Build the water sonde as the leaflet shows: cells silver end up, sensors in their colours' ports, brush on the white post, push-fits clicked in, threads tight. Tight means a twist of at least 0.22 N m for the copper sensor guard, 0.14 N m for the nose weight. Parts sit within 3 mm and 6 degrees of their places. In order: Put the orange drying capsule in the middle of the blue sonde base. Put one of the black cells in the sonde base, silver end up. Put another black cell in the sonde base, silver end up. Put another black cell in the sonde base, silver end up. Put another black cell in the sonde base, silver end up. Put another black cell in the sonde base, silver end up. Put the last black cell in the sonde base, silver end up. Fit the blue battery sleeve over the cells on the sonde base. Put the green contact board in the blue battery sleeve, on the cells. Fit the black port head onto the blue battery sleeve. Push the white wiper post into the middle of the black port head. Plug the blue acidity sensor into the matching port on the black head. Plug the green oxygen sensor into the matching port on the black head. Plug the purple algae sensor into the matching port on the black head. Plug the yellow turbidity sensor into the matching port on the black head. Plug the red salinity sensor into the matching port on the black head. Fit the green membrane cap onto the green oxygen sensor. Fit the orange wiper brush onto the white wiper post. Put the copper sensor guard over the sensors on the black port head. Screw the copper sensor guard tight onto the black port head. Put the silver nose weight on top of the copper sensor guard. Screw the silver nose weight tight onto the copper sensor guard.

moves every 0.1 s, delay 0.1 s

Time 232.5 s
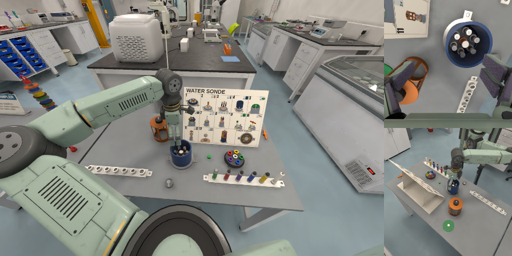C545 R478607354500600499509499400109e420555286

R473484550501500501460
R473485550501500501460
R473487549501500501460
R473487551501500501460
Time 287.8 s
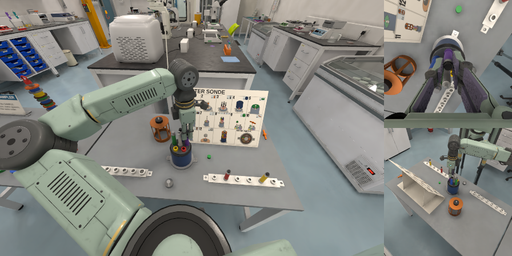C545 R495600338501600501531501405016e421556289

R499506500
R499500499
R499498499
hold
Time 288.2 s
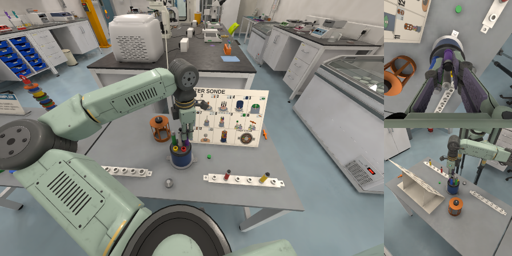C545 R495599338500600501530500405016e421555288

hold
R499498499499500500510
R499498499499500500506
hold
hold
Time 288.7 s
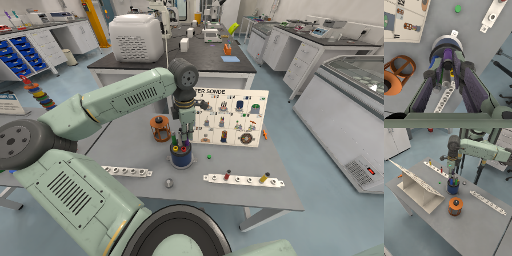C545 R495599338501600500530500405022e421555288

R500495500
R500486500
R502476500
R505470499
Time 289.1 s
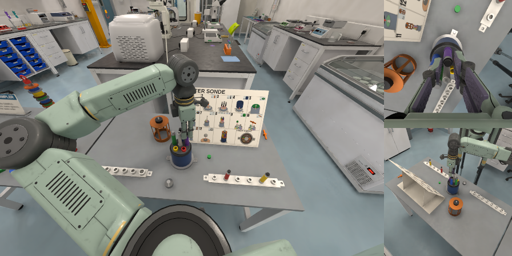C545 R496592338501600500530500405022e422553288

R514477495500501500500
R528492489500503500500
R541507485500504500500
R548515483500503500500
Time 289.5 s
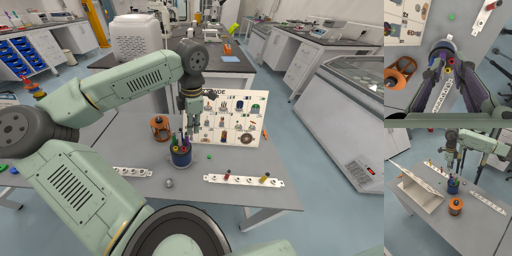C545 R506589334500600500527500404022e427547293

R549517482500503500508
R550518481500504500500
R549518481500504500500e530497530
R549518481500503499500e534510537
